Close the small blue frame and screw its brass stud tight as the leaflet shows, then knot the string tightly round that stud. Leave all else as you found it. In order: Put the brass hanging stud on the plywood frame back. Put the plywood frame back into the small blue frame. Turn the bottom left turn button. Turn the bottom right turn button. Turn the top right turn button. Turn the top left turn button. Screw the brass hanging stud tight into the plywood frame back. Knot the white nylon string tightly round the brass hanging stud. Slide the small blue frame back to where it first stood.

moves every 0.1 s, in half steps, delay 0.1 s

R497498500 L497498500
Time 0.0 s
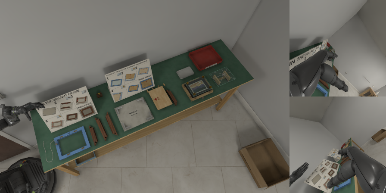C563 R325874270489493599598481509096t515488623i521606624m504606625r487607622l472604602e261947206 L315835382585498447447508416096t515512623i521394624m504394625r487393622l472396602e226909397

R497494500 L496494501
R496484498e499488499 L494482500e505492487
R494472500e497476497 L493470498e507480478
R493460498501500499500e496462498 L493456495501500499500e504468472
R496452498e497454497 L494452497501500499500e501460472
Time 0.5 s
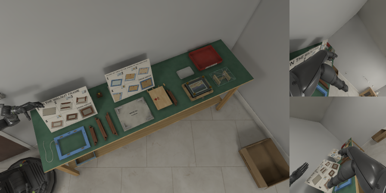C563 R325872269489493599598481509096t515488623i521606624m504606625r487607622l472604602e262944206 L314832382585498447447508416096t515512623i521394624m504394625r487393622l472396602e227907395

R497442500e502446493 L494442500e500450473
R496438501e505442490 L496438501e501444475
R496444501e502446493 L496444501e499448479
R497452500e499452496 L499452501e497452481
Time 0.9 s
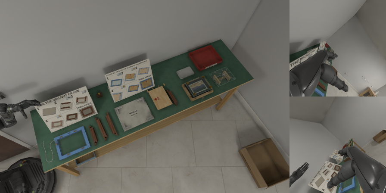C563 R324860269489492599598481509096t515488623i521606624m504606625r487607622l472604602e262932204 L314820381584498447447509416096t515512623i521394624m504394625r487393622l472396602e227895389

R499456501e496454498 L499458501e495456483
R499456501e496454498 L497456503e495456483
R499452501e499452499 L497454503e496454484
R499454501e499454499 L499454501e496454484
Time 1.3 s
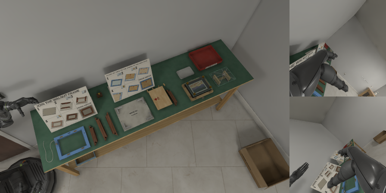C563 R324852269489492599598481509096t515488623i521606624m504606625r487607622l472604602e261925204 L314812381584498447447509416096t515512623i521394624m504394625r487393622l472396602e226888386

R499456501e496454498 L499458501e495456486
R499454501e496452498 L499456501e496454487
R499452501e497452497 L500454503e498452486
R497452503e500450497 L500452503e499452487
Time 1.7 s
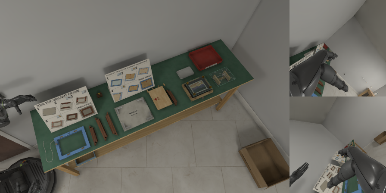C563 R324844269489492599598481509096t515488623i521606624m504606625r487607622l472604602e261916204 L314804381584498447447509416096t515512623i521394624m504394625r487393622l472396602e226879384

R499456501e499454499 L498458504e499456487
R499456501e499454499 L497458503e499456487
R500456503e497454500 L499460501e499458487
R498452504e499450499 L499454501e502452487
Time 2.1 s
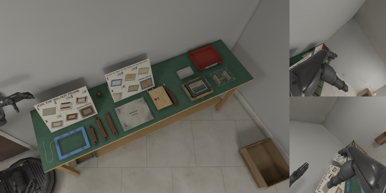C563 R325834269489492599598481509096t515488623i521606624m504606625r487607622l472604602e261905203 L314795382584498447447509416096t515512623i521394624m504394625r487393622l472396602e225868381

R497452503e500450497 L500454503499500501500e502452487
R499454501e500452497 L498454504e503454489
R499456501e499456499 L499458501e503458489
R499460501497500500500e496458501 L499462501e503464486
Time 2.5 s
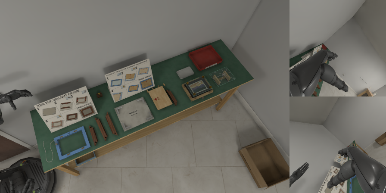C563 R325826269489492599598481509096t515488623i521606624m504606625r487607622l472604602e260898203 L314787382584498447447508416096t515512623i521394624m504394625r487393622l472396602e226861379

R499468501e490462504 L499470501e502470485
R499480501e491474502 L497480503e503480486
Le505492490
R496496501
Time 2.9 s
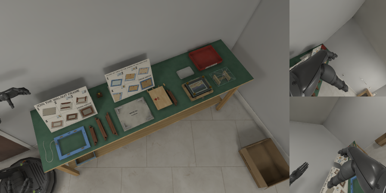C563 R325820269489494599598481509096t515488623i521606624m504606625r487607622l472604602e259890203 L315781382584498447447508416096t515512623i521394624m504394625r487393622l472396602e226855377

hold
hold
hold
hold
